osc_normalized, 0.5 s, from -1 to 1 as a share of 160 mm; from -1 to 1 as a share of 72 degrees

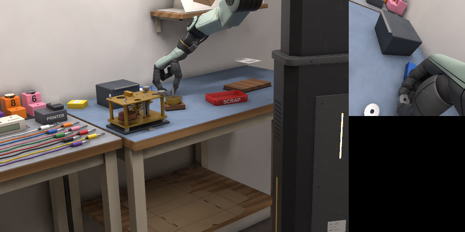R 679 280 23, 0 0 -100, 29 96 0, 14, tips 19 36 148, 31 70 150, 8 69 149, -13 51 67. Base. Camera -1268 537 510, 95 -14 -29, -15 -99 -4

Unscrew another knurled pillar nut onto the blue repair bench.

[-0.001, -0.001, -0.028, 0.000, 0.000, 0.000, 1.00, 0.007, -0.008, 0.008, 0.000, 0.009, 0.006, 0.001, 0.013, 0.004, 0.000, 0.000, 0.000, 0.000, 0.000, 0.000]
